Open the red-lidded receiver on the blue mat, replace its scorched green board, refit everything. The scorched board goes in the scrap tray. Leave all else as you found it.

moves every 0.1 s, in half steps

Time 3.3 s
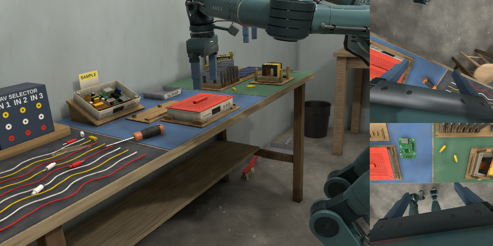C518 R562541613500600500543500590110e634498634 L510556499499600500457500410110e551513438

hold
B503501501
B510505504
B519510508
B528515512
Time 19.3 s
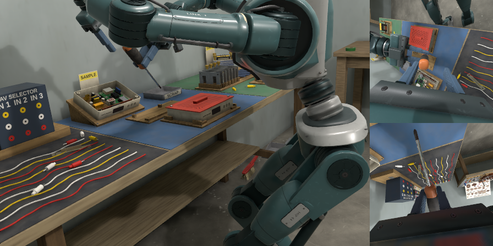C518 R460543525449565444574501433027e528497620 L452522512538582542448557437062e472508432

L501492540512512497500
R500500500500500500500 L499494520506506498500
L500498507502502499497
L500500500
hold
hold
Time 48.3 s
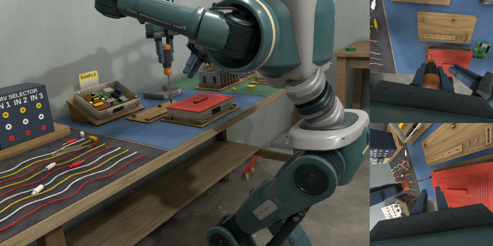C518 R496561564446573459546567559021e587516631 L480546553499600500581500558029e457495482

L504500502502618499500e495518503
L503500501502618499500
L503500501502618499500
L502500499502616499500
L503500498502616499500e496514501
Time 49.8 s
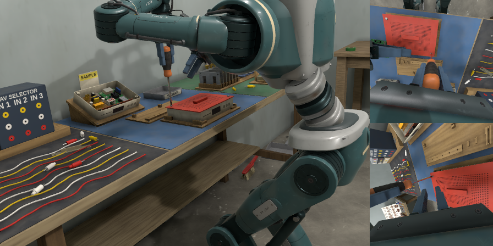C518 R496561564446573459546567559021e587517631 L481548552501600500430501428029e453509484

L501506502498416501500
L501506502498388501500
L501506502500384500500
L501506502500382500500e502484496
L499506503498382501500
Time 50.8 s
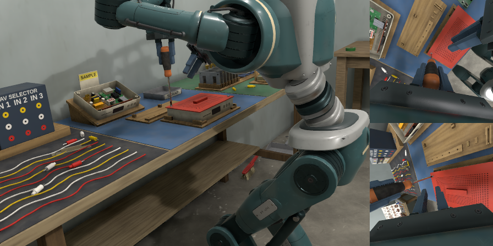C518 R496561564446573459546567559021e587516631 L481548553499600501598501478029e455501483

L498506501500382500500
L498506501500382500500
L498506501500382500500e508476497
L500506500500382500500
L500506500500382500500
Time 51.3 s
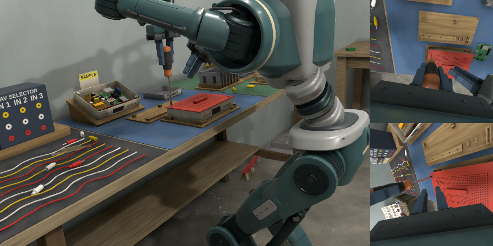C518 R496561564446573459546567559021e587516631 L480548553499600500564501577029e457496482

L500506500500382500500
L499506498500380500500
L499506498500380500500
L502506499500382500500e509476496
L502506499500382500500
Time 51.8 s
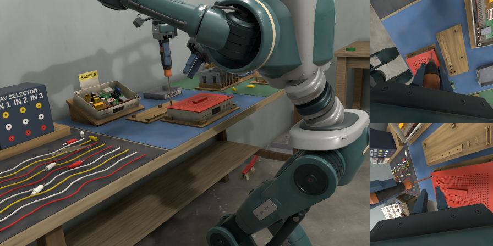C518 R496561564446573459546567559021e587516631 L480548552499600499460501592029e459490481

L502506499500390500500
L502506499500430500500
hold
hold
hold
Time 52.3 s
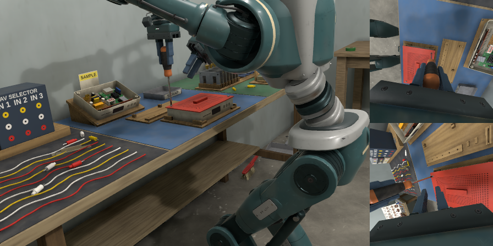C518 R496561564446573459546567559021e587516631 L480548552500600499427500568029e460487481

L498496501500518500500
L498488501501542497500
L499488503501574497500
L499494503502602499500
L499500503503614501500e492518503
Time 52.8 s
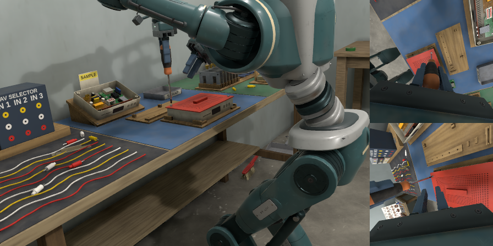C518 R496561564446573459546567559021e587516631 L480546552500600499483501598029e459490481

L501500502502616499500
L501500502502618499500
L502500503502618499500
L501500502502618499500
L503500501502618499500e495516503
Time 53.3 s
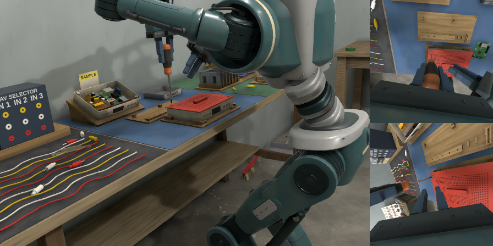C518 R496561564446573459546567559021e587516631 L480546553500600500581500559029e456496482

L503500501502618499500
L503500501502618499500
L503500501502618499500
L503500501502618499500
L502500499502618499500
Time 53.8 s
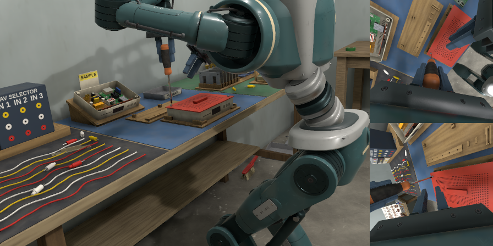C518 R496561564446573459546567559021e587516631 L481546553500600501588500452029e455502483

L502500499502618499500e496512498
L501498497502618499500
L501498497502618499500
L501500497502616499500
L499500498500616500500
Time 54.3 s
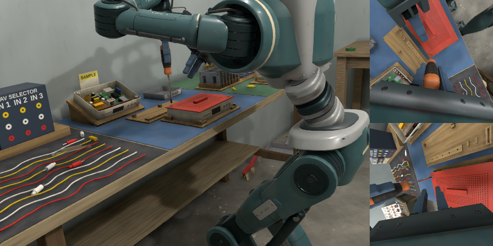C518 R496561564446573459546567559021e587516631 L481546552501600501496501400029e454507483

L499500498500618500500
L499502498502614499500e500500500
L499510498502588499500e501488494
L499514498500550500500e501494497
L500512500500480500500e501496497
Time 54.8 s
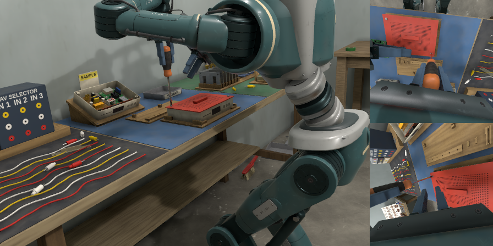C518 R496561564446573459546567559021e587516631 L481548552501600500430501429029e453507484

L501506502500416500500e501490494
L502506503498388501500
L502506503498384501500
L501506502500382500500
L501506502500382500500e503482493
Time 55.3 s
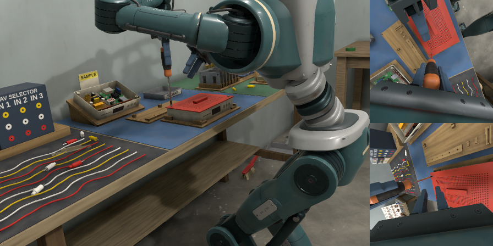C518 R496561564446573459546567559021e587517631 L481548552500600501525501403029e454504483

L499506503500382500500
L499506503498382501500
L499506503500382500500
L498506501500382500500
L498506501500382500500e507478496
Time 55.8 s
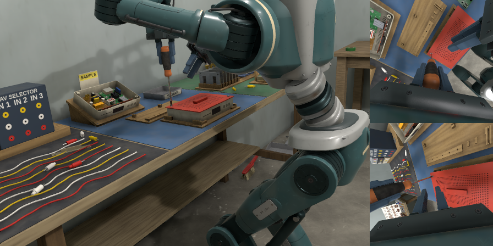C518 R496561564446573459546567559021e587516631 L481548553499600501598501478029e455499482

L498506501500382500500
L498506501498382501500
L498506501499382498500
L497506499500382500500
L499506498500382500500e509474496
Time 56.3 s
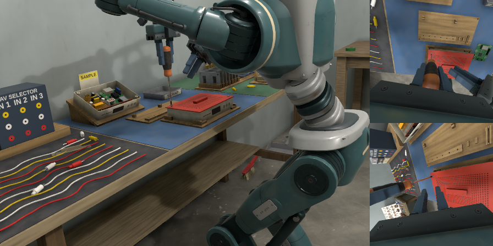C518 R496561564446573459546567559021e587517631 L480548553499600500564501577029e457493482

L500506500498382501500
L502506499498382501500
L501506497500382500500
L501506497500382500500
L501506497500382500500
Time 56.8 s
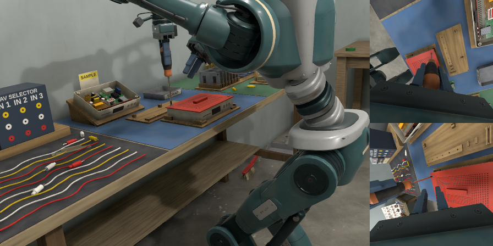C518 R496561564446573459546567559021e587516631 L480548552500600499460501592029e460486481

L502506499498390501500e516472499
L502506499500430500500
L500506500500474500500
hold
hold
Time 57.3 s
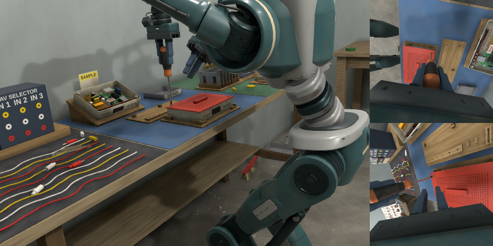C518 R496561564446573459546567559021e587516631 L480548552500600499427501568029e463482481

R519500511498498497500 L500492500500492500500
R540500524497494495500 L503480501500494500500
R554500531496492493500 L511468505500534500500
R561502534494492492500 L524466511500578500500
R565502536493490493500 L549480520502596499500
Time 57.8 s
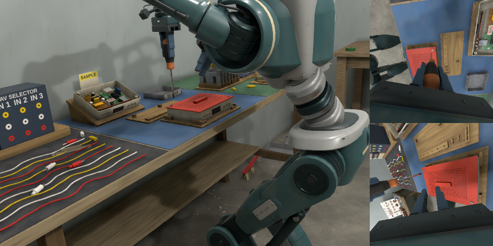C518 R509561571453574453546567559021e600519632 L484541554500600499455501589029e463482482

R565502536493490493500 L571492527502600499500
R565502536493490490500 L563498523500602500500
R563500537493490490500 L544500516502600499500
R563500537494492492500 L532500512501600497500
R563502537494492492500 L532500512501600497500e502516525
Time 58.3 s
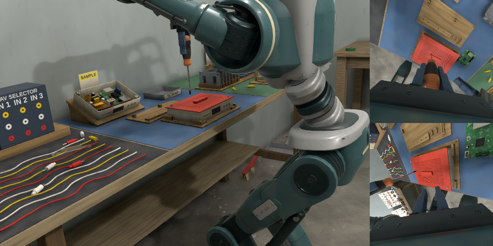C518 R527561581463574444546567558021e620522629 L498541559499600499548501588029e464486492

R565502536494490492500 L532500512502600499500
R562500536494490492500 L532500512502600499500
R550500529494492492500 L534500511502600499500
R536502522 L534500511502600499500
R519502511498498497500 L533500509502602499500
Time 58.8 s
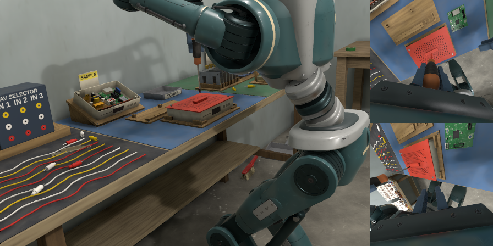C518 R541562589471573439546567558021e632523625 L507541562499600501599500511029e465491499

L533498509502602499500
L533500509502600499500
L533500509502600499500
L534500508502600499500e512514528
L534500508500600500500e514512529
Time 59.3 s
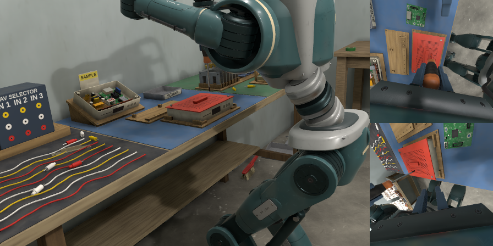C518 R541562589472573438546567558021e632523624 L515541564500600501573501432029e467497507

L533500509500600500500e514516529
R500500500 L532500508502602499500e512520526
L529498507502602499500e515518526
L529500507502600499500e514518524
L527500508502600499500e517496518
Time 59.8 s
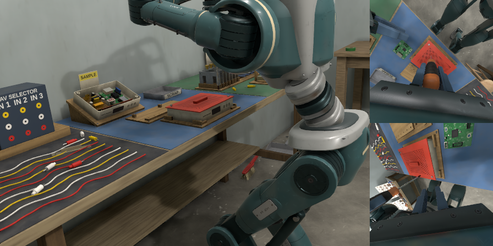C518 R541561589472573438546567558021e632523625 L525541567501600501476501403029e471502514

L526500507500600500500e518490517
L526500507500600500500e519504521
L524500508502602499500e516502516
L519502507502602499500e514492510
L512504504502600499500e508502509
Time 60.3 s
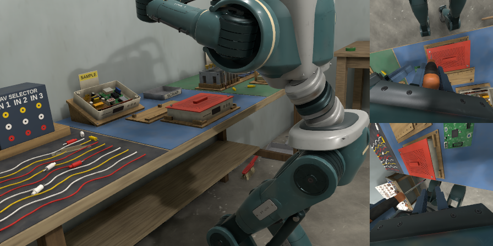C518 R541562589472573438546567558021e632523625 L531541569501600500407501464029e476500519

L507506503500600500500e507510510
L504508502500602500500e505498504
L504508502502602499500e502502503
L504506502502594499500e503512508
L504504502500558500500
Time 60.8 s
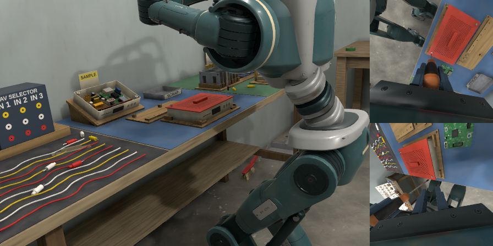C518 R541561589471573438546567558021e632522625 L532543569500600499414501551029e477502521

L501500502500520500500
hold
hold
L498514501
L499526503
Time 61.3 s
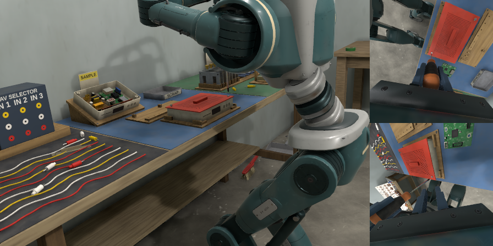C518 R541562589471573438546567558021e632522625 L532545570500600499416501554029e477503521

L499528503
L501522502
hold
L500506500
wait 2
L502506499498452501500
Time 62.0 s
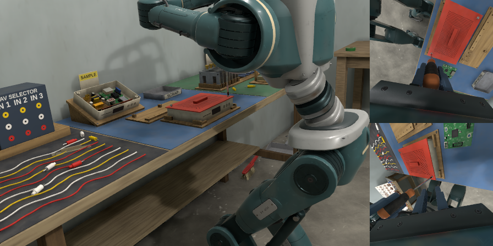C518 R541562589471573438546567558021e632522624 L532548570500600499416501554029e476506521

L504506499498402501500
L504506499498384501500
L504506499498380501500
L503506501498380501500
L503506501499382498500e501476490
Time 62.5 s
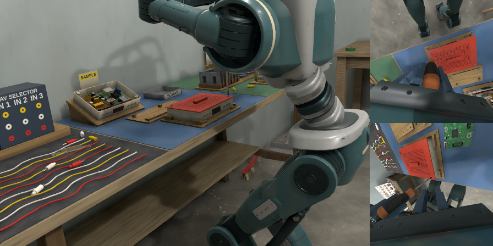C518 R541562589471573438546567558021e632522625 L533548570500600499411500455029e477501520

L503508501499382498500
L503504501498380501500
L502504503498380501500
L501504502499382498500e508468490
L499504503499382498500
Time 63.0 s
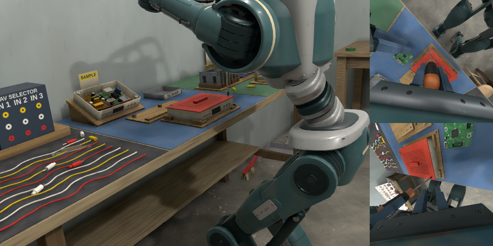C518 R541562589471573438546567558021e632523625 L533549571501600500491500400029e479492518

L501504502500380500500
L501506502498380501500
L499506503500382500500
L498506501500382500500
L498506501500382500500e521462488
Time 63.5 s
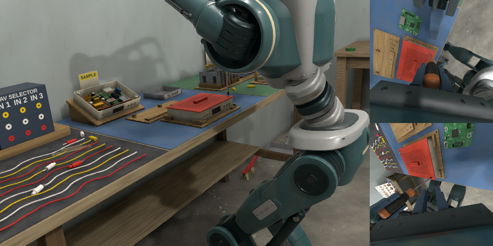C518 R541561589471573438546567558021e632523625 L532549571500600501591500458029e483484515

L500506500500382500500
L500506500500380500500
L499506498500380500500
L499506498498382501500
L501506497498382501500e539460491
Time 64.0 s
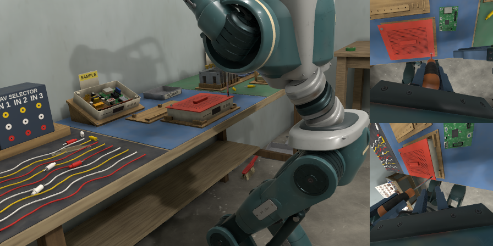C518 R541561589472573438546567558021e632523625 L532549571499600501577500564029e490473512

L501506497498382501500
L501506497498382501500
L502506496498380501500
L502506496498380501500
L502506496498390501500
